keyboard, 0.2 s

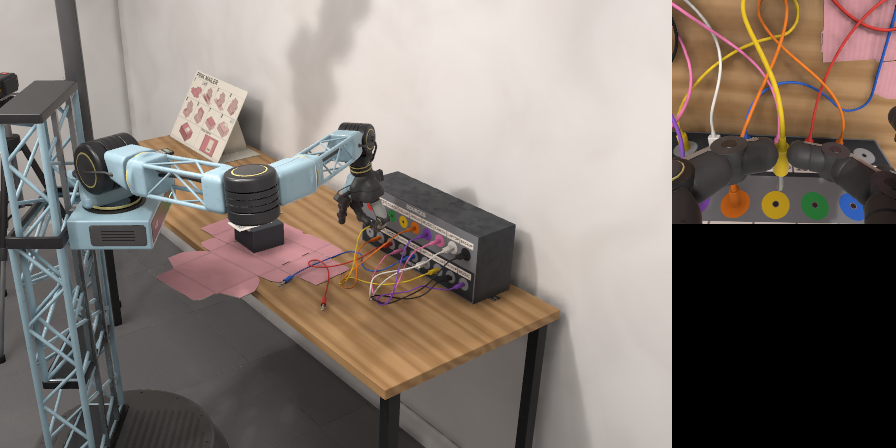R 97 957 2053, 16 98 15, -60 -2 80, 6, tips 0 -17 159, 30 96 176, 0 12 161, -30 96 176. Base. Camera 1112, 0 42 91, 100 0 0

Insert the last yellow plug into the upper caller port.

> d12 f6 w9 x6
